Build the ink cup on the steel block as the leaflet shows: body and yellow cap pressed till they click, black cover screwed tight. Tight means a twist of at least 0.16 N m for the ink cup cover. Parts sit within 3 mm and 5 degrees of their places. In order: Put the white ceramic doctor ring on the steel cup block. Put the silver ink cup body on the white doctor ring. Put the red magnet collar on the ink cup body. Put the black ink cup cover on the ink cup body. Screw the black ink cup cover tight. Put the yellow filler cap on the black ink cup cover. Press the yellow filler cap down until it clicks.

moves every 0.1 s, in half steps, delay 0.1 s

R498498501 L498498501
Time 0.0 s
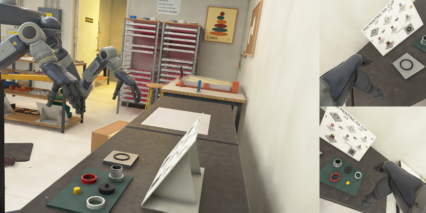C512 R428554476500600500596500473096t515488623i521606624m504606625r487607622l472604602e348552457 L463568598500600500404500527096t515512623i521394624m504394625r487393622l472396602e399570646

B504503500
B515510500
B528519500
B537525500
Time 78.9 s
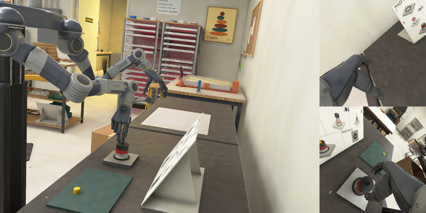C512 R468604563500600500488500401065t514507624i524586625m506587625r490540565l479539559e422548531 L498568654500600500404500527096t515512623i521394624m504394625r487393622l472396602e415566668

R467498408501488502500r500500501e495490392
R463510405501488502500e477508397
R464516407501490502500e465516404
R464516407500490500500e459514409
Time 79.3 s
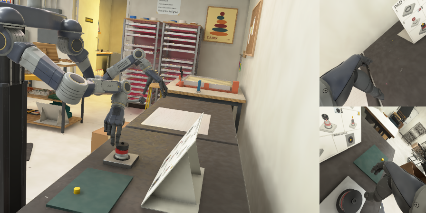C512 R461604545500600500496500400065t515507624i524586625m506587625r490540566l479539559e421546508 L498568654500600500404500527096t515512623i521394624m504394625r487393622l472396602e415566668

R464516407498488501500e452510414
R464516407498488501500e449504417
R467516408500488500500e443498419
R465516409500488500500e439494424
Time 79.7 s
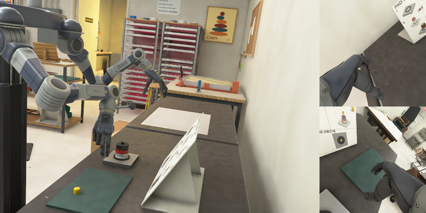C512 R454607525500600500505500400065t515507624i524586625m506587625r490540566l479539559e410548488 L498568654500600500404500527096t515512623i521394624m504394625r487393622l472396602e415566668

R464516407500490500500e436488427
R466516406500490500500e433484430
R466516406498488501500e430478435
R465516409498488501500e427476443
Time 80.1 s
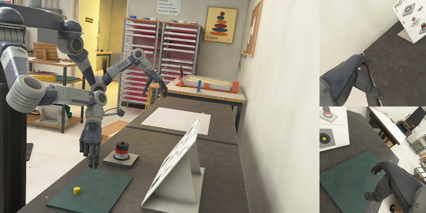C512 R447611505500600500514500401065t515507624i524586625m506587625r490540566l479539559e396546472 L498568654500600500404500527096t515512623i521394624m504394625r487393622l472396602e415566668

R468518416500488500500e431476453
R472524425500490500500e439478462
R479530448500490500500
R489534472500492500500
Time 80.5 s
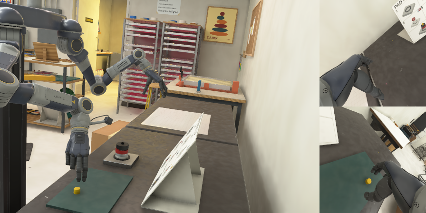C512 R440616486500600500523500403065t515507624i524586625m506587625r490540566l479539559e381541461 L497568654500600500404500527096t515512623i521394624m504394625r487393622l472396602e415566668

R495528489500494500500
R497516497
R498506501
hold
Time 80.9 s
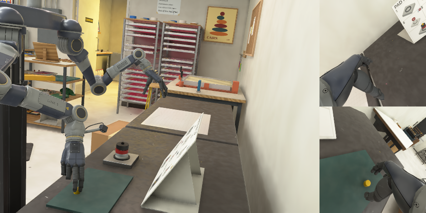C512 R439622482500600500527500404065t515507624i524586625m506587625r490540566l479539559e377541460 L498568654500600500404500527096t515512623i521394624m504394625r487393622l472396602e415566668

hold
R497506499t500505500i500496500m500497500
R498516501500498500500t500512500i500489500m500488500
R498522501t500506500i500497500m500498500
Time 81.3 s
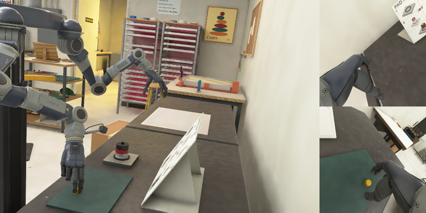C512 R439623483500600500527500404061t515509624i524584625m506585625r490540566l479539559e377542460 L498568654500600500404500527096t515512623i521394624m504394625r487393622l472396602e415566668

R498522501t501519498i499491500m500492499r500500498l500501499
R499516503t500503500i500496500m500495500r500499500l500500501e509504505
R500508500m500495500r500500501
R500504500t500501500i500497500r500500501l501500501
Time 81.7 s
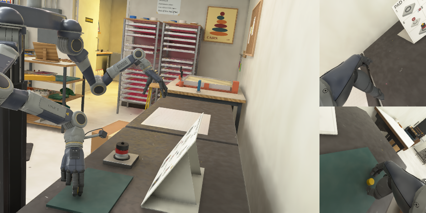C512 R439627483500600500528500404038t515522624i524575625m506576625r490540565l478539559e378544462 L498568654500600500404500527096t515512623i521394624m504394625r487393622l472396602e415566668

Rt500498500i500499500m500499500
Ri500501500
R497498499t500497501i500501500
Rt500503500i500496500m500497500
Rt500504500m500496500
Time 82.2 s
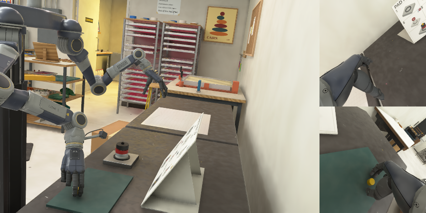C512 R439628483500600500528500404041t515519624i524575625m506575625r490540566l479539560e378544462 L498568654500600500404500527096t515512623i521394624m504394625r487393622l472396602e415566668

Rt500505500i500495500m500496500
Rt500503500i500495500m500496500
Rt500503500i500495500m500496500
Rt500503500i500495500m500496500
